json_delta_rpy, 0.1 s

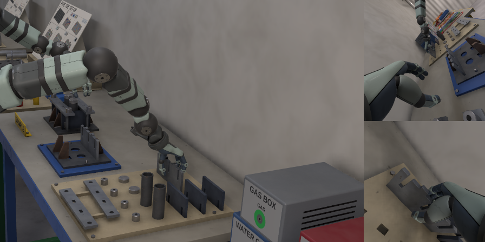R 598 -309 899, 1 0 -100, 99 -13 1, 27, tips 13 20 105, 18 59 105, 4 60 105, -10 64 102. L 545 194 1020, 7 -34 -94, -19 92 -34, 50, tips 13 -8 104, 20 -70 105, 5 -71 106, -8 -34 55. Base. Camera -395 -1638 1645, 58 75 -33, 80 -59 7

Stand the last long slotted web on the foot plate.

{"right": {"grip": 0.34, "ring": {"ring_x": 0.0, "ring_y": -1.7, "ring_z": 0.0}}}
